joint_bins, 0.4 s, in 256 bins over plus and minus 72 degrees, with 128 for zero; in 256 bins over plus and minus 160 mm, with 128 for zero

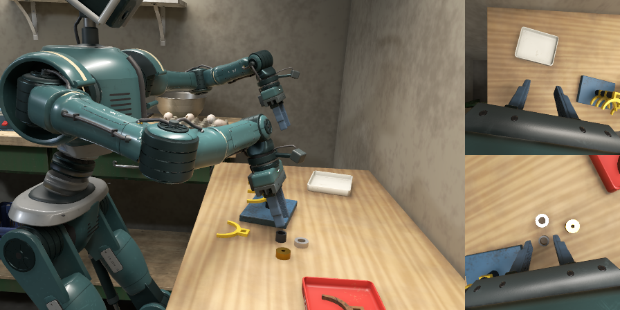R joints 80 24 -89 98 -120 85 83, 512 -66 59, 36 -5 -93, -13 -99 0, 42. L joints 74 71 -58 112 -102 85 31, 487 339 194, 43 -6 -90, -12 -99 0, 48. Torso joints 390. Base. Camera 539 -948 441, -16 95 -27, 98 17 4

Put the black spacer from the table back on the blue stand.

123 128 125 125 123 123 128 93 128 128 128 128 128 128 128 111 128 128 128 128
